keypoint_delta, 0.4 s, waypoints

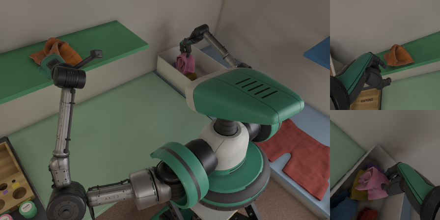R 203 840 1261, 17 99 -1, -65 12 75, 6, tips 13 38 123, 21 59 125, 4 60 126, -13 55 122, -28 56 109. L -290 539 647, -10 87 48, 73 39 -56, 20, tips 15 -23 124, 15 -71 125, 7 -44 74, -10 -41 66, -22 -39 59. Base. Camera 1015, 6 72 69, 100 -9 0

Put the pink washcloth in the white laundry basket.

R487514513486503518494499509t504518493i499489496m501494497r500499500l500500500 L500500500503502498497498503t500500500m500500500r500500500l500499499 B500500500
